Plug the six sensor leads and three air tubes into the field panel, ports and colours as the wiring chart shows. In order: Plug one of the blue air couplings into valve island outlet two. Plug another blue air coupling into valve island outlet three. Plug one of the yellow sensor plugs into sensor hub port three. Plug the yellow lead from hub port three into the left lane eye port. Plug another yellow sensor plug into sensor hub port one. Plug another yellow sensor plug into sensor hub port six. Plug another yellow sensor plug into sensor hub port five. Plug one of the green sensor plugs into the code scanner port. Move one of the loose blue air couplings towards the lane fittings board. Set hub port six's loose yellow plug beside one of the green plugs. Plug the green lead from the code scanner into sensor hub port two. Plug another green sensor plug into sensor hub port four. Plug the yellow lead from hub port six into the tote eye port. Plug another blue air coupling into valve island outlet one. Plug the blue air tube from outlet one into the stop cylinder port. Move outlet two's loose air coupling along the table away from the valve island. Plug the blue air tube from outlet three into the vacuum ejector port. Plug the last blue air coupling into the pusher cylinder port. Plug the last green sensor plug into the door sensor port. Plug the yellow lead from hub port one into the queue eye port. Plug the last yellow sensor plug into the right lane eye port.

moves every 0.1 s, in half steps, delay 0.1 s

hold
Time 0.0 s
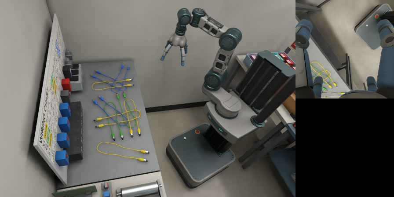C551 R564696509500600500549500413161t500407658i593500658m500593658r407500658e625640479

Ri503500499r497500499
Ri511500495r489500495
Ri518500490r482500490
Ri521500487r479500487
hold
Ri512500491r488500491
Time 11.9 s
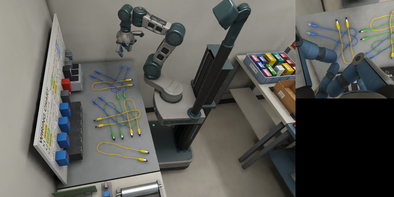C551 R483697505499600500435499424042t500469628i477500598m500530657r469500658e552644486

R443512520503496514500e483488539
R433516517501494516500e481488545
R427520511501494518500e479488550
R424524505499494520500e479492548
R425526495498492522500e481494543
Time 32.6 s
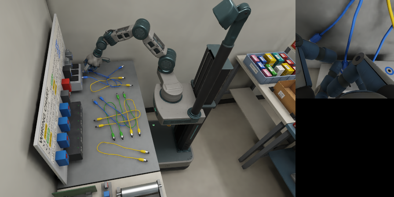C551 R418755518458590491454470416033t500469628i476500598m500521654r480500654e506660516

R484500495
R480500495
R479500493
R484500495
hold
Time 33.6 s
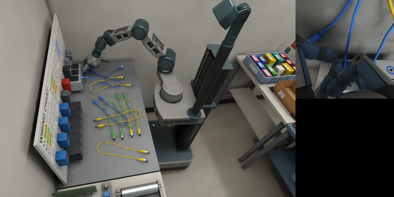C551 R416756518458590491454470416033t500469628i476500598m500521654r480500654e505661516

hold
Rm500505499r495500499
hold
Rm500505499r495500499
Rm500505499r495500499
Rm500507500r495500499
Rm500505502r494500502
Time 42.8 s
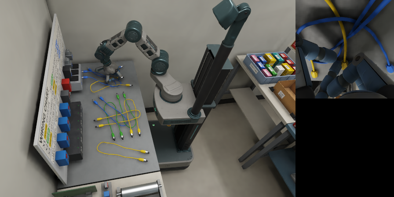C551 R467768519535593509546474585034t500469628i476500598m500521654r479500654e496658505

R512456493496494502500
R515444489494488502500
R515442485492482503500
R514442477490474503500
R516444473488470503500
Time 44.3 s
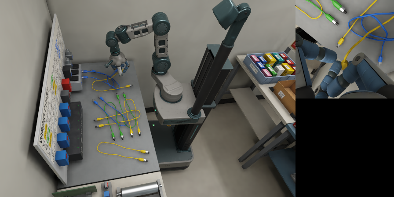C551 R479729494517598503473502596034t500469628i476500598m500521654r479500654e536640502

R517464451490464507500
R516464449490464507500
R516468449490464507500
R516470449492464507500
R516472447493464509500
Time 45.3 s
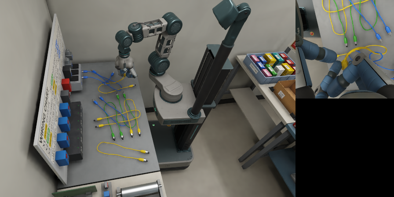C551 R487713467502600497419503559034t500469628i476500598m500522654r479500654e548640505

R514484445497462508500
R514484445497462510500
R516486445497464510500
R516486445499464510500
R514488445499464510500e476496500
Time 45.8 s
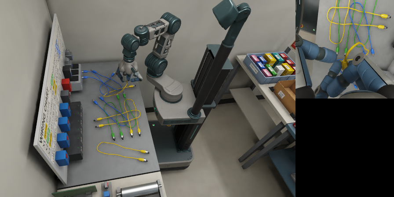C551 R491708452494600494404496528034t500469628i476500598m500522654r479500654e545642507

R514490445499464510500
R518490447501464512500
R516490445501464512500
R514492445501464512500
R516494447503464512500
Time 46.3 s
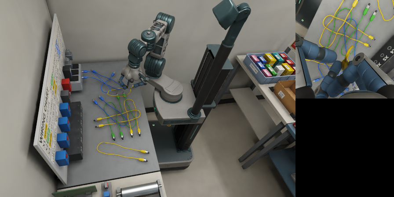C551 R495706437487599491401486494034t500469628i476500598m500522654r479500654e537641506

R516496445503464512500
R514496443503464512500
R514496447505464514500
R514498447505464514500
R514500445505464514500
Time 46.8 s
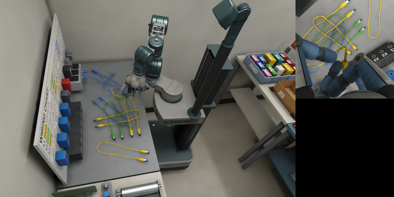C551 R499704423479597489411476461034t500469628i476500598m500521654r479500654e530640497

R514500447505466514500
R514500447505466514500
R514502445507466514500
R514504445509466513500
R514504447509466513500
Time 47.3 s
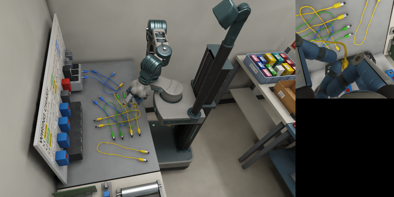C551 R502704408471595486433469433034t500469628i476500598m500521654r479500654e526640484

R514504447507466516500
R512506447507466516500
R512504445509468513500
R514504445509474511500
R514504437505482508500
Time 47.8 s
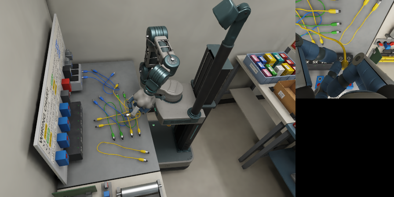C551 R506705393464592483461469413034t500469628i476500598m500521654r479500654e527640470

R515504431502490506500
R517506423
R520506414
R520504410
R518504415
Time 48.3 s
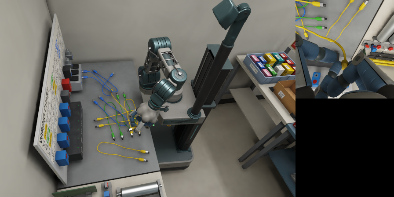C551 R510707373462591483471471409034t500469628i476500598m500521654r479500654e530643449

R516504437
R509502461
R503498484498498500500
hold
hold
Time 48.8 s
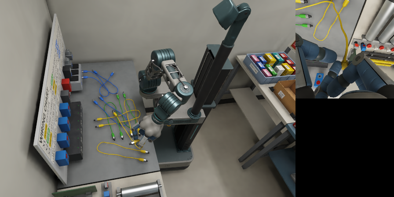C551 R513708359462591483471470409034t500469628i476500598m500521654r479500654e533646434

hold
R500500500
hold
hold
R487510509
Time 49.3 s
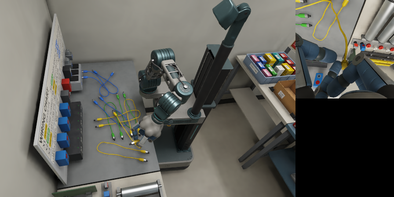C551 R513707359462591482471470409034t500469628i476500598m500521654r479500654e533646434

R471524520
R454540533500504500500e485508539
R443550540500506500500
R435556545500508500500
R433560547498508500500
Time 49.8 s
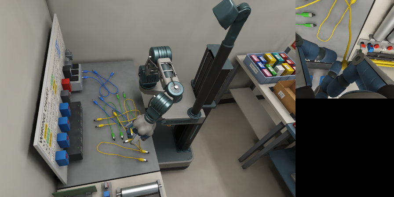C551 R504715365461590484469470410034t500469628i476500598m500521654r479500654e530647441

R431560547498508500500
R433560549500508500500
R431560549500508500500
R431560547498508500500
R431560547498508500500
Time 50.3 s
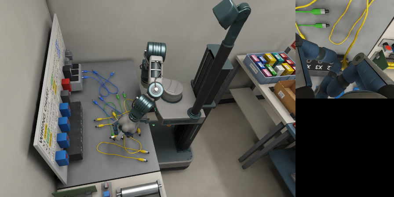C551 R486732377459590487462470413034t500469628i476500598m500521654r479500654e525648450

R431560547500508502500
R431560547500508502500
R429556545498508502500
R425552539498508502500
R420546530500508500500
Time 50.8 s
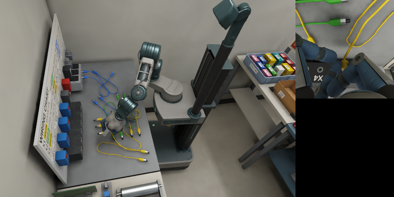C551 R467748390457589490456469416034t500469628i476500598m500521654r479500654e519652451

R423530513500506500500
R434514501e467522490
R458502497e482520497
R478498498e492512501
R492498497e496500498
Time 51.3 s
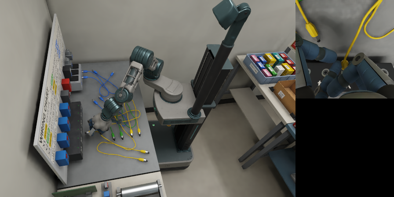C551 R449756393456590492452469418034t500469628i476500598m500521654r479500654e510658449

hold
hold
hold
hold
R500500500
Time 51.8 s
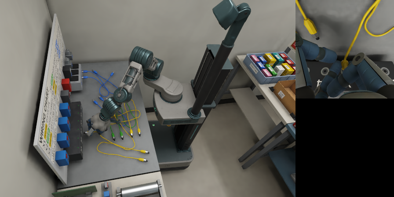C551 R448755393456589491452468418034t500469628i476500598m500521654r479500654e509658448

R498500500500500502500
R492502499498498504500
R490504497
R490502499
R492500499
R494500498
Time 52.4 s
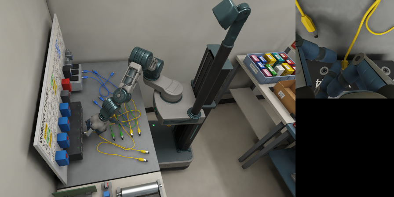C551 R446756393454588490454467418034t500469628i476500598m500521654r479500654e508659448

hold
R496500500
hold
hold
hold
R494500498
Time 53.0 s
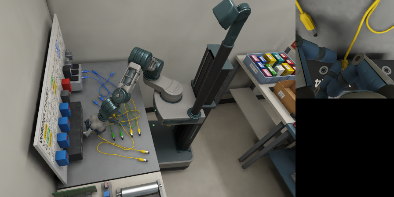C551 R445756392454588490454467418033t500469628i476500598m500521654r479500654e508659448

R490500499500498500500
R488500499
R486500499
R484500497
R482500497
